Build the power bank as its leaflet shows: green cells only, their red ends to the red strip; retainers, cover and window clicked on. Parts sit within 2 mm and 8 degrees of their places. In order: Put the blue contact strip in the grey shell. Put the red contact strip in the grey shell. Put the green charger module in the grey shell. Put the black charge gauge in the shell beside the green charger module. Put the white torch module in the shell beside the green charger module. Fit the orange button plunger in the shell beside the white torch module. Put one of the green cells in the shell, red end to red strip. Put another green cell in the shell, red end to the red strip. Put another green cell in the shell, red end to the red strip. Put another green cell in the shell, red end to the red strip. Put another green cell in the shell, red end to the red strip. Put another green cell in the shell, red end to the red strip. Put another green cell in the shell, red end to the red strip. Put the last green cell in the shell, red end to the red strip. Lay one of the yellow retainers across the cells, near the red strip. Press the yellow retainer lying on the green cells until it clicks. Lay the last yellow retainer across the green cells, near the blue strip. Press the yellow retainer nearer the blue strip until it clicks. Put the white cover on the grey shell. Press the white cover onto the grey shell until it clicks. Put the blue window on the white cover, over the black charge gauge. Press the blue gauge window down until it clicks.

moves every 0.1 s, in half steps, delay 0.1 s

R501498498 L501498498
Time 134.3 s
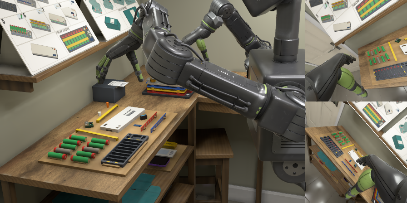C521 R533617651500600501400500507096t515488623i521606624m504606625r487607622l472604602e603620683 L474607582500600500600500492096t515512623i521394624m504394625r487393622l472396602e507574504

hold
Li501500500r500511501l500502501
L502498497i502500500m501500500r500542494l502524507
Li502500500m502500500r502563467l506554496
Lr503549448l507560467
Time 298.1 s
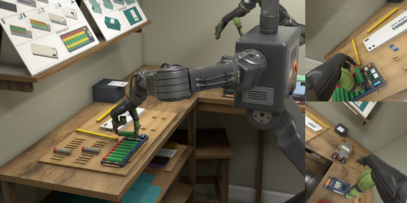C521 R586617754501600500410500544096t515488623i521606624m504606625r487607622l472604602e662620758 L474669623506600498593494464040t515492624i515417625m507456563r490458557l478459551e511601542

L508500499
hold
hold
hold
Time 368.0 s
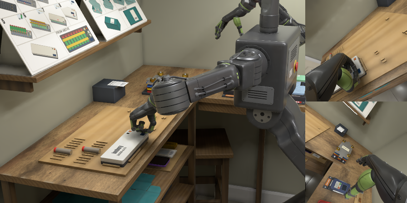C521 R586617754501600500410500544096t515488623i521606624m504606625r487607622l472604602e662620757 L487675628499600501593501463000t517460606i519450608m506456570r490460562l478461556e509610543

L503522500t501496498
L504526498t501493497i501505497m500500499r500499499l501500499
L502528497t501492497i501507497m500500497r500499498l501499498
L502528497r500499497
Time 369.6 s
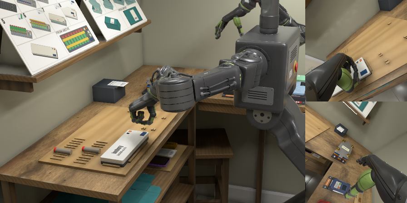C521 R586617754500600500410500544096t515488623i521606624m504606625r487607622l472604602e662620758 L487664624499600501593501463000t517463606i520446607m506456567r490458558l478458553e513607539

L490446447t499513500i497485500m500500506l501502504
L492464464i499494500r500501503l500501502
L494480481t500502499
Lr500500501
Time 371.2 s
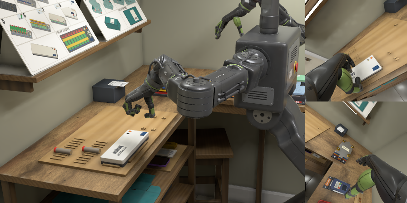C521 R586617754501600500410500544096t515488623i521606624m504606625r487607622l472604602e662620758 L485653614500600501593501463021t517478606i517427608m506457574r490460566l478461559e524606529

done
